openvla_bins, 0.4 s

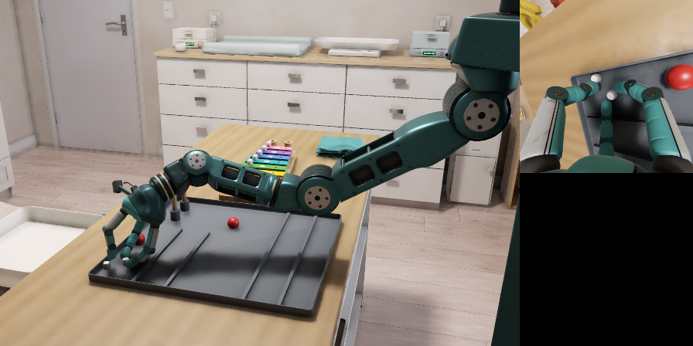R -289 175 1118, -43 90 8, 76 32 57, 28, tips 0 -23 152, 19 11 153, -19 11 152. Base. Camera 1366, 0 -93 -35

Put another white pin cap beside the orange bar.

128 130 129 128 128 128 12 128 135 126 120 124 125 137 123 125 128 128 128
